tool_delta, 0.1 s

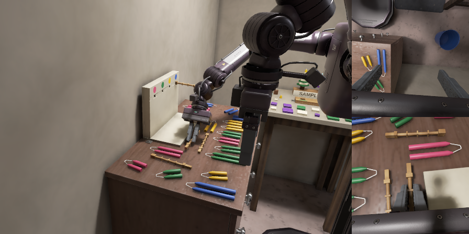R 76 476 880, -23 78 -58, -92 1 38, 11. L 155 243 439, 0 100 0, -37 0 -93, 110. Base. Camera 501, 1 40 92, 100 -3 0

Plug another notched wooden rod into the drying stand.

R517510468490494518489 L500500500 B500500500
